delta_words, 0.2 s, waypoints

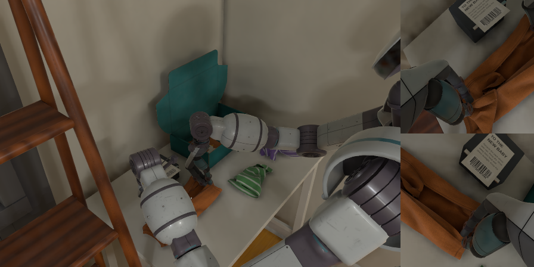R 17 954 993, 52 79 -32, -67 61 42, 0, tips 21 53 151, 31 69 155, 5 66 153. L -152 933 801, 36 85 -38, 58 -52 -63, 0, tips 21 -53 151, 30 -69 154, 6 -66 152. Base. Camera 999, -1 58 81, 100 1 0

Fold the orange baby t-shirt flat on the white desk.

R left 3 down 1 away 1 tipnear 1 ccw 1 tipright 1t502514495i498487495m501497499 L left 4 down 4 away 2 tipnear 1 cw 2 tipright 1t502487495i499512495m500501499 B500500500
